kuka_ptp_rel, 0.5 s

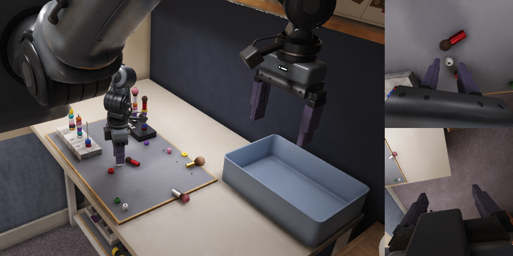R joints 2 132 6 126 -68 38 135, 344 -408 485, 0 0 -100, 0 -100 0, 94. L joints 71 41 -114 103 -57 -22 -51, 368 216 52, 1 0 -100, -34 -94 0, 38. Torso joints 688. Base. Camera -151 -746 792, 57 66 -49, 78 -62 7

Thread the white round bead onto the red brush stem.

L: PTP_REL {A1 -2.57, A2 -1.67, A3 -0.65, A4 -4.32, A5 3.00, A6 0.30, A7 -3.12}
